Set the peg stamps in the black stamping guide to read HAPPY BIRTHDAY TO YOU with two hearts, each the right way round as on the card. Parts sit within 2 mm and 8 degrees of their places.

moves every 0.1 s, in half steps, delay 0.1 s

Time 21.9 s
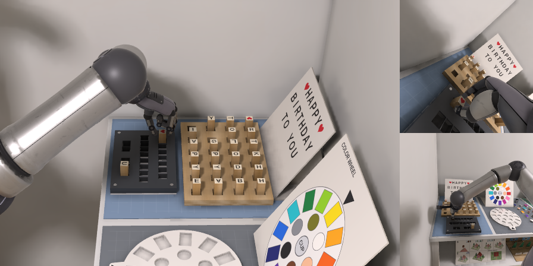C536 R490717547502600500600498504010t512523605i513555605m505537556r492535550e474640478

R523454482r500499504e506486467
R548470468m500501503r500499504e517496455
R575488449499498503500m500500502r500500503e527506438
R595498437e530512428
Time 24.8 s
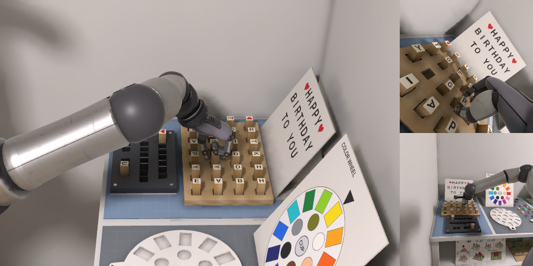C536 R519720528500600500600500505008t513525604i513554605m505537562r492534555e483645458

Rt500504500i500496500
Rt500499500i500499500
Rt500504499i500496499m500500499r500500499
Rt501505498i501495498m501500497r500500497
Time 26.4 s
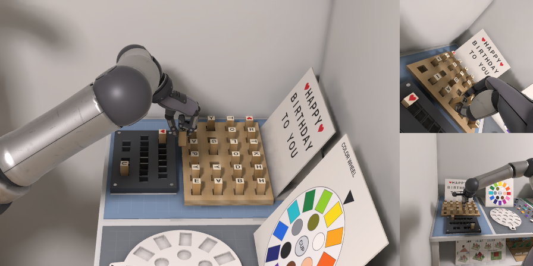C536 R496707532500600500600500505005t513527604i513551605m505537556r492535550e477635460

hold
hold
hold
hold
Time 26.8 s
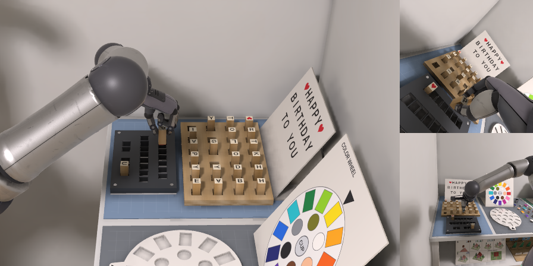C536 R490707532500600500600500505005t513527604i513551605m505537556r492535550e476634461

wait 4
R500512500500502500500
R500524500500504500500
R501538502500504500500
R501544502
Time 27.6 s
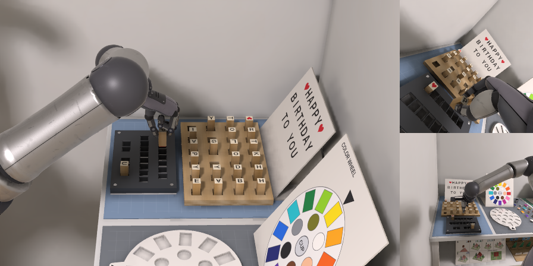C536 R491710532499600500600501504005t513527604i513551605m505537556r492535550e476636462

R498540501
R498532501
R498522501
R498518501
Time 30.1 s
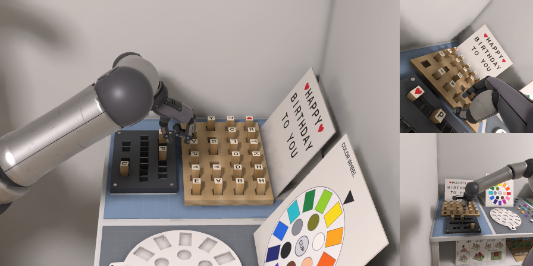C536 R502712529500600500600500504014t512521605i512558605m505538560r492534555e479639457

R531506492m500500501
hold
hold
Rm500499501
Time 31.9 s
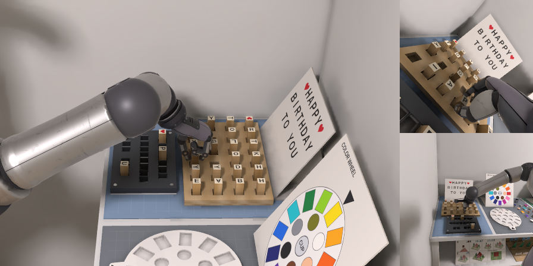C536 R508720528500600500600500505006t513526604i513553605m505537561r492534554e481642458

R498484501t500504499i500496499m500500497r500500498
R498470501t500505499i501496499m500500497r500500498
R496450500t500504499e493486483
R494436500r500501498e492482480
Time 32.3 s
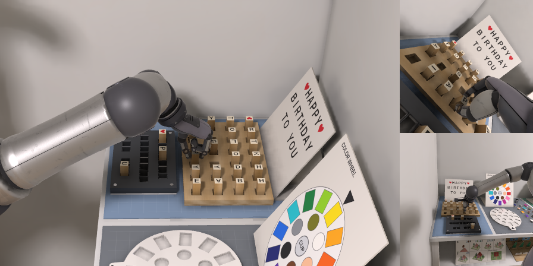C536 R508717528500600500600500505005t513527604i513552605m505537557r492534551e480641457

R480438499
R463448499i500496499
R437472499
R420488499
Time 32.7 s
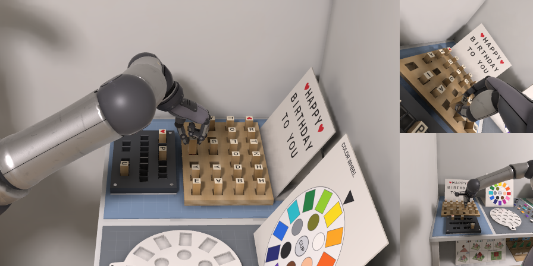C536 R504708527500600500600500505005t513527604i513552605m505537556r492535550e478637455

R423500500
R437502499
R461502498
R480500499
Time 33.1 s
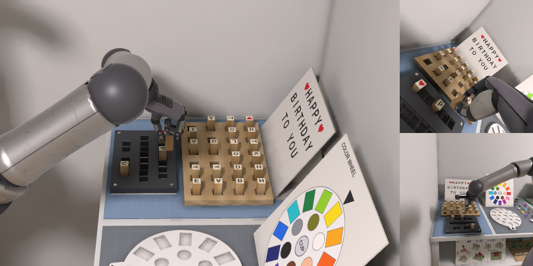C536 R492707527500600500600500505005t513527604i513552605m505537556r492535550e476634456

hold
hold
hold
R496510501500500496500e504508505
R496522501500500494500
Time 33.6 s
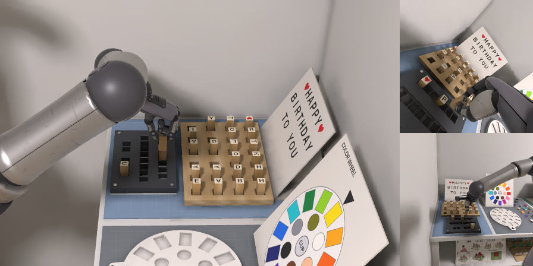C536 R491708527500600500600500504005t513527604i513552605m505537556r492535550e476634456

R496536501502500493500
R496544501500500494500
R496540501500500496500
R498532501
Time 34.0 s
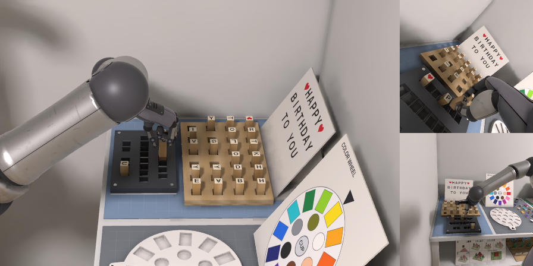C536 R491714527504600500600496504005t513527604i513552605m505537556r492535550e477636460

R498522501
R498518501
R498516501
R498516501
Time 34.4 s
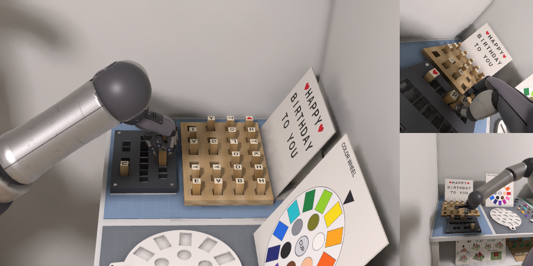C536 R491718527504600500600496505005t513527604i513552605m505537556r492535550e477637462

R498514501
R498512501
hold
hold
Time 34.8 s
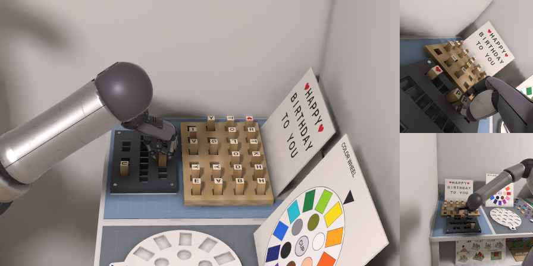C536 R491721527504600500600496504005t513527604i513552605m505537556r492535550e478638463

hold
R498498501t501503499
Rt500501500i500499500
Rt500499500i500501500
R498496501t500499500i500502500
R498482501t500499500i500501500
R500468500e499492486
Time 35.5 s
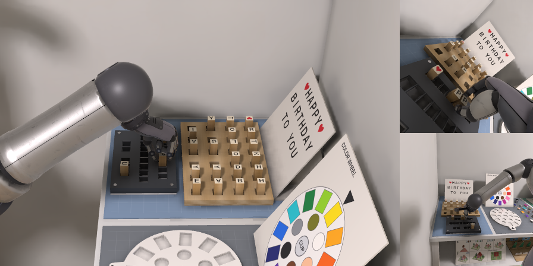C536 R491720527504600500600496504007t513526604i513554605m505537556r492535550e478638462

R502452499e495486476
R509446494t500496500i500503500m500500502r500500502e495486470
R537456485499500503500m500499503r500499504e501494459
R571474474i500503500m500499503r500499504e510508449
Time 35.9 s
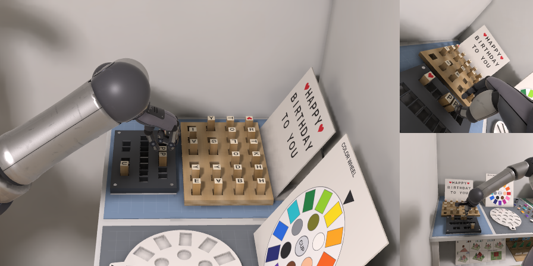C536 R493712526504600500600496505010t513523604i513556605m506536558r492535551e477636457

R608494464500500504500t500498500m500499503r500499504e518522441
R625506457500500504500m500500502e521532444
R615510459500500504500i500501500m500500502e518532454
R590510467
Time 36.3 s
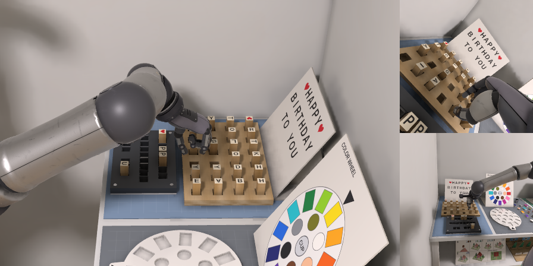C536 R512712520501600500600499505012t512521604i513558605m506536560r492534555e480640448

R554506479m500501501
Rm500501501
hold
R498498501500500500500
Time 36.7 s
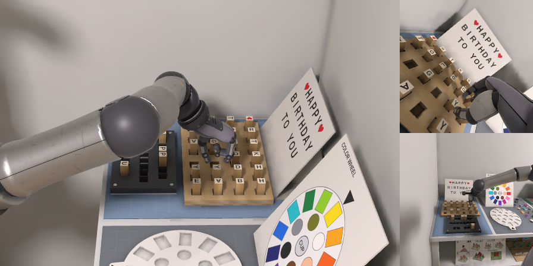C536 R519713517500600500600500505013t512521604i513558605m506536562r492534555e481642446

R498498501
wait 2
R499510503
R499522503
R499530503
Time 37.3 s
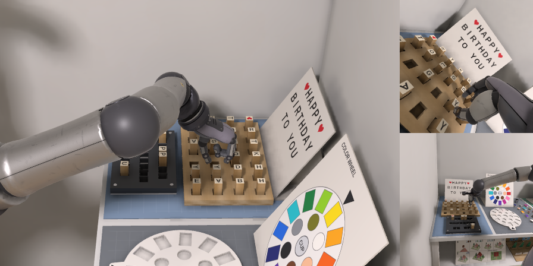C536 R520715517500600500600500505013t512521604i513558605m506536562r492534555e481642447

R498532501t500502500i500497500
R498526501
R498520501i500498500
R498510501t500503500i500496500
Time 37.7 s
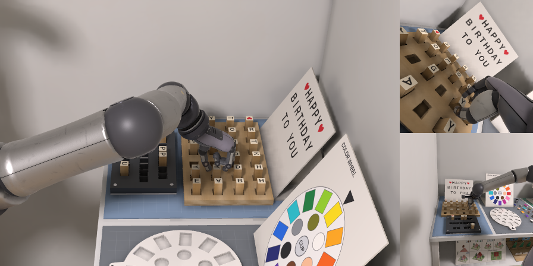C536 R520720517500600500600500505011t513523604i513556605m506536562r492534555e482644448

Ri500496500
Rt500503500i500496500
Rt500503500i500495500
Ri500495500
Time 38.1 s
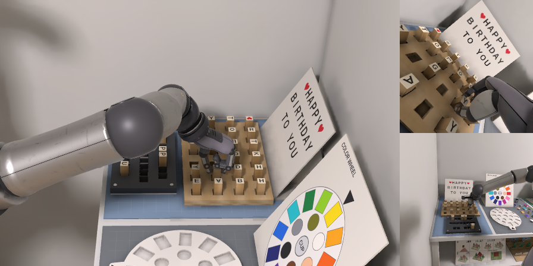C536 R520720517500600500600500505006t513525604i513552605m506536562r492534555e482644448

Rt500501500i500498499
Rt501504499i501495498m500500498r500500498
R498496501i501496498m500500497
R498486501t501507499i501494499r500500497
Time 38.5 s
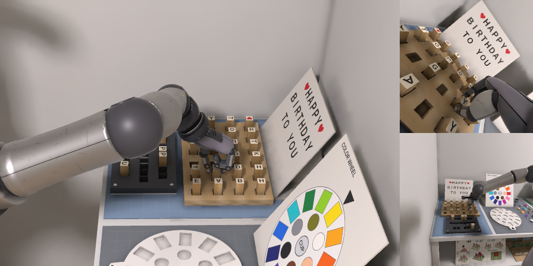C536 R520720517500600500600500505006t513525604i513551605m506537560r492534554e482644448

R498470501t500506499m500500497
R498450501m500500497r500500498e493488483
R494436500r500500498
R470438505
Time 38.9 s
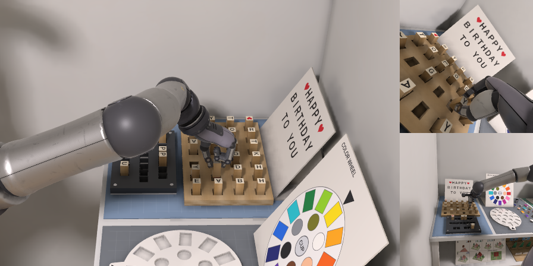C536 R520713517500600500600500505005t513526605i513551606m506537557r492534551e481642446

R438448512
R396470519m500500499r500501499
R370488523e481468523
R372500520e484474530
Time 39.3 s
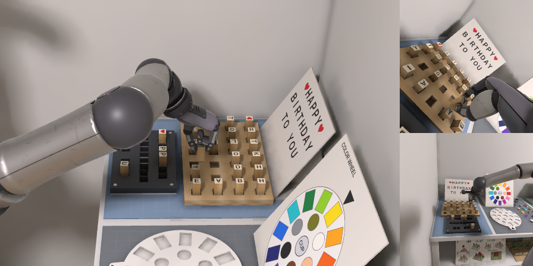C536 R505707520500600500600500505005t513526605i513551606m506537556r492534550e478636447

R395502518
R435502510
hold
hold
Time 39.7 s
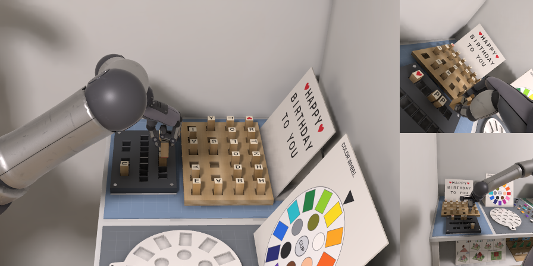C536 R491707522500600500600500505005t513526605i513551606m506537556r492535550e476634451

hold
hold
R498510501
R498520501
R498536501500502500500
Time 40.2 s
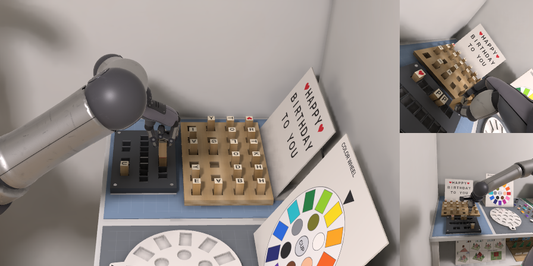C536 R491708522500600500600500504005t513526605i513551606m506537556r492535550e476634452

R499542503
R498540501
R498532501
R498522501
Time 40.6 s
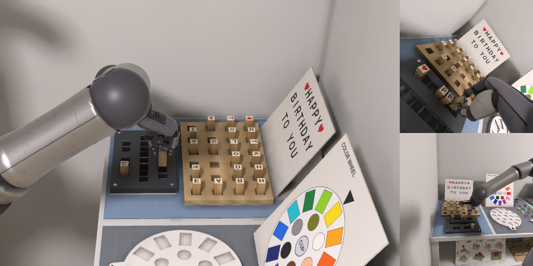C536 R491715522500600500600500504005t513526605i513551606m506537556r492535550e478636455

R498518501
R498516501
R498516501e507512506
R498514501
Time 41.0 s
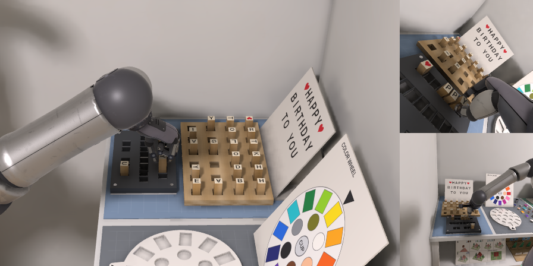C536 R491719522500600500600500504005t513526605i513551606m506537556r492535550e478637456

R498510501
R498506501
hold
hold
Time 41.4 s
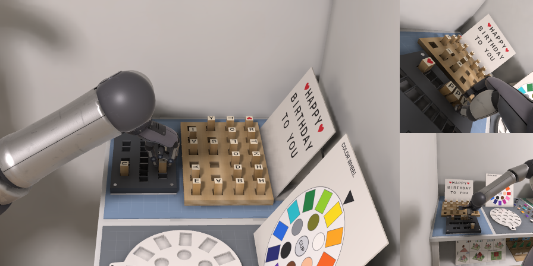C536 R491721522500600500600500504005t513526605i513551606m506537556r492535550e479638457

Rt500504499i500496499
R498498501t500501500i500499500
Rt500499500i500501500
R498496501t500498500i500502500
R498484501t500497500i500503500
R498468501t500497500i500503500
R500450500t500498500i500504500m500500501r500500501
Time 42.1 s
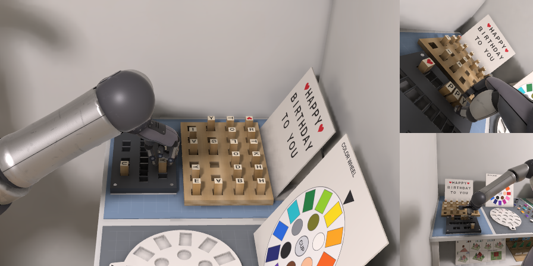C536 R491718522500600500600500504010t512523605i513554606m506537556r492535550e478637456

R505444502m500501503r500499503
R529454512t500498500i499503500r500499504
R556472523m500501503r500499504e506508500
R591488535r500500503e515522516
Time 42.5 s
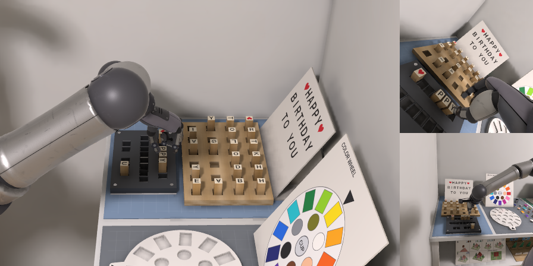C536 R496711524500600500600500504014t512521605i512558606m506538559r492534554e477635454

R619496546m499500502e520532529
R639500553499498498500e519538544
R649502555e518546557
R643506553m500500501e517552564
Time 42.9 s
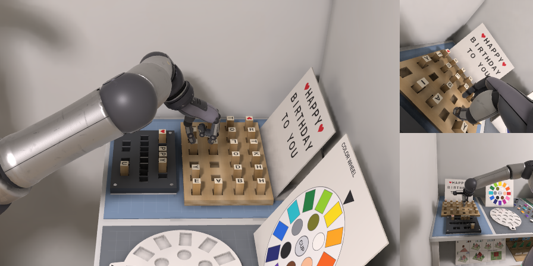C536 R518710532499600500600501504015t512521605i512558606m505537560r492534555e481642460

R633510549e514558568
R603512539m500500501
R574510529
R541506516
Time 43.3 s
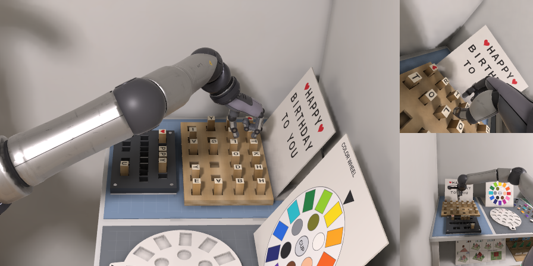C536 R538713539500600499600501504015t512520605i512558606m505537561r492534555e482651471

Rm500499501
hold
hold
hold
hold
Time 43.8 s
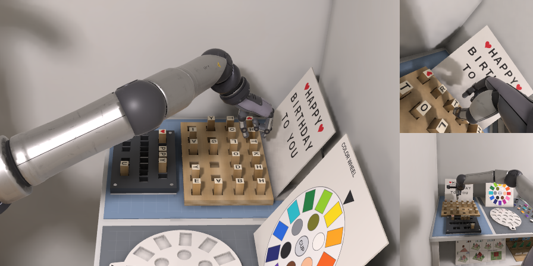C536 R540713540500600500600500505014t512520605i512558606m505536562r492534555e482652473

hold
R496496501
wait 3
R497510499
R497522499
R499532498
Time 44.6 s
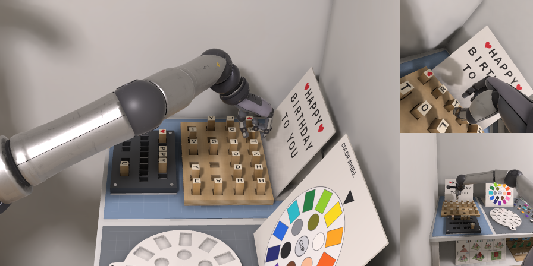C536 R540715540500600500600500505014t512520605i512558606m505536562r492534555e482653473

R500532500t500501500i500497499
R498526501t500503500
R496520501t501505500i501493500
Rt500505500
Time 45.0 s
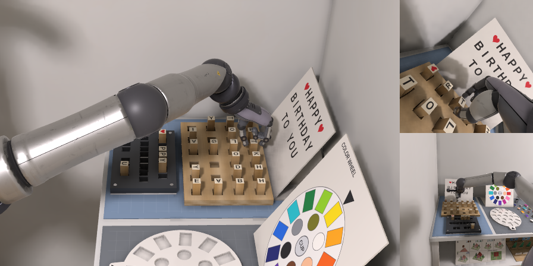C536 R541720540500600500600500505010t513523605i513555605m505536562r492534555e483655474

Rt500505500i501495500
Rt500505500i501493500
Rt500502499i500496499
Rt501506498i501492497m500500498r500500498
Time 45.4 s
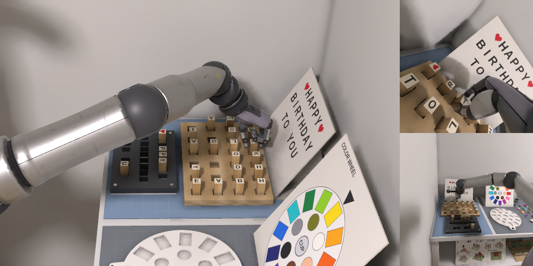C536 R540720540500600500600500505005t513526605i513551607m505536562r492534555e483655474

R497496499m500500497
R497484499t501509498i501492498r500500497
R498468501m500500497
R498448501t500508498m500500497r500500498
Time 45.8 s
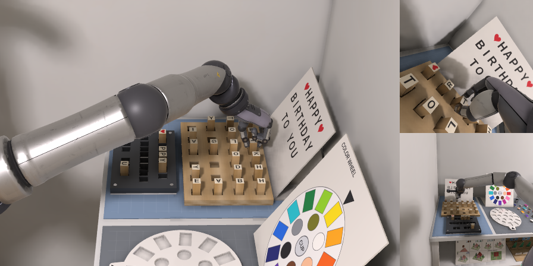C536 R541718540500600500600500504005t513526605i513550606m505536559r492534552e483654474

R496436500e496480489
R485436500500498500500m500500498r500501498
R469448497
R442466495
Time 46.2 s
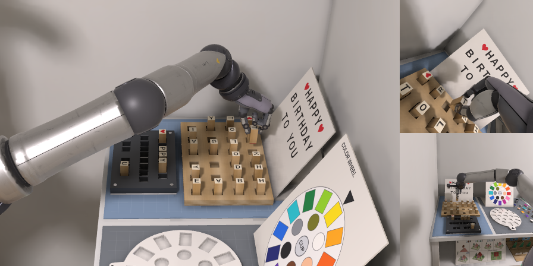C536 R539708540500600500600500505005t512526605i513550606m505537556r492535550e482649471

R418484494
R393494490
R377498488e486458469
R364498487e483460474
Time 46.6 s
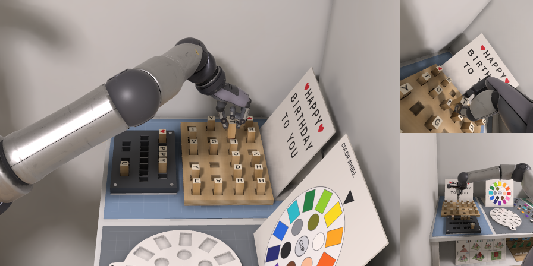C536 R522707539501600500600499505005t512526605i513550606m505537556r492535550e479642466

R357498485e480462482
R355498486e477462492
R359500487e475466501
R373500488e476470510
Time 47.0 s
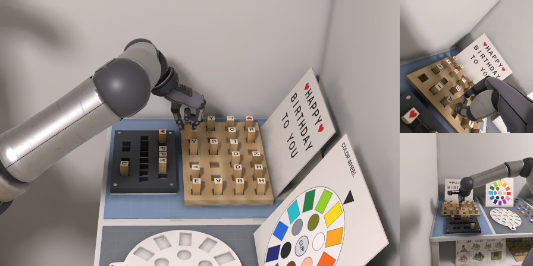C536 R498706536501600500600499505005t512526605i513550606m505537556r492535550e476635464

R390502489e477476513
R415504492e482484515
R440504496e488490513
R467502498
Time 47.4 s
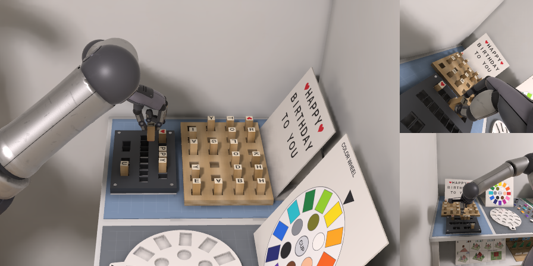C536 R482707534501600500600499505005t512526605i513550606m505537556r492535550e473632465

R485500500498500501500
hold
hold
hold
hold
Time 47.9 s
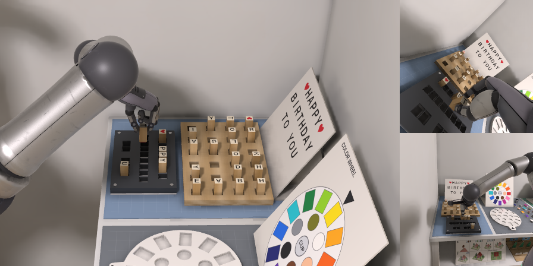C536 R481707534500600499600500505005t512526605i513550606m505537556r492535550e472631466

hold
hold
R500500500
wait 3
R498510501501502497500t502508498r500500499
R498522501503504497500
R499536503502506495500
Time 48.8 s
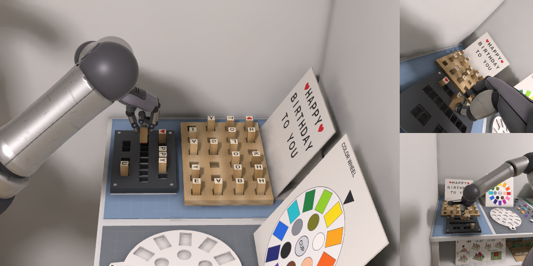C536 R481709534501600500600499504005t513526605i513550606m505537556r492535549e472632467

R499544503
R498540501501502497500
R498532501
R498522501
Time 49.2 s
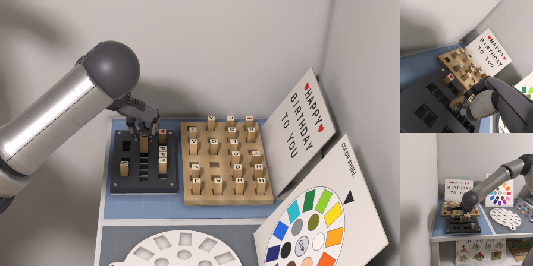C536 R481716534503600501600497502005t513526605i513550606m505537556r492535549e473634471

R498518501e507514508
R498518501
R498516501
R498514501
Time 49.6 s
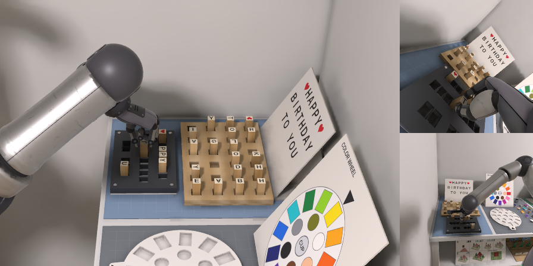C536 R481719535503600501600497502005t513526605i513550606m505537556r492535549e474636472

R498510501
R498506501
hold
hold
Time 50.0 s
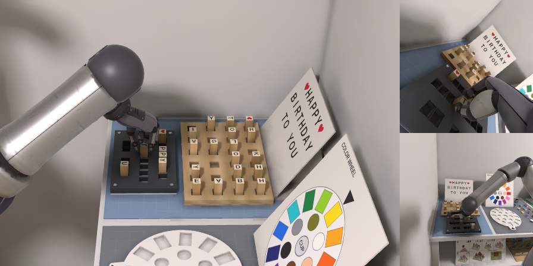C536 R481721535503600501600497502005t513526605i513550606m505537556r492535549e474636473

Rt500504499i501496499
R498498501t500499500i500499500
Rt500498500i500502500
R498496501t500497500i499503500
R498484501t500497500i499504500
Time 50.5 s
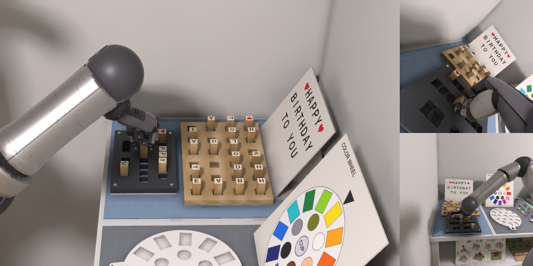C536 R481721535503600501600497502007t513524605i513551606m505537556r492535549e474636473

R499468498t500496500i499504500
R501452497t500499500i500504499m500500502r500499503
R508444493498500501500m500501503r500499504
R536456477492500501500t500499500i500503500m500501503r500499505e505490457
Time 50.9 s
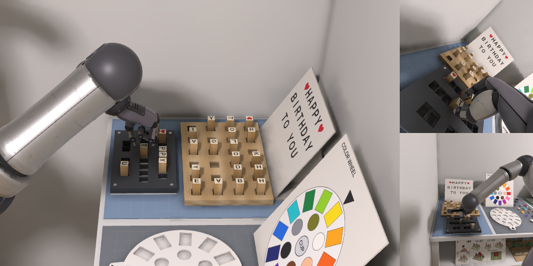C536 R481715534503600501600497502012t513521605i513555606m505537557r492534551e473633469

R571474457486498501500t500499500i500502500m500501503e517502446
R604494436479498502500m500500502r500500502e526516436
R621506425477496502500m500500502
R610512431479498502500r500500501
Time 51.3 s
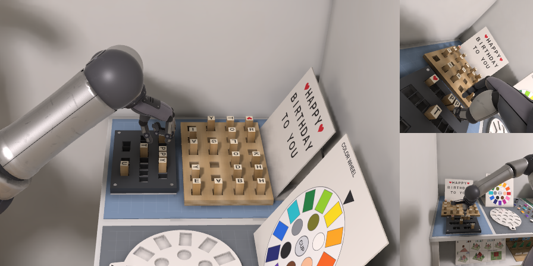C536 R494711526502600492600499503014t513520605i513558606m505537560r492534555e476635459

R588510444483498500500m500500501
R550506468489498500500m500500501
R522502485
hold
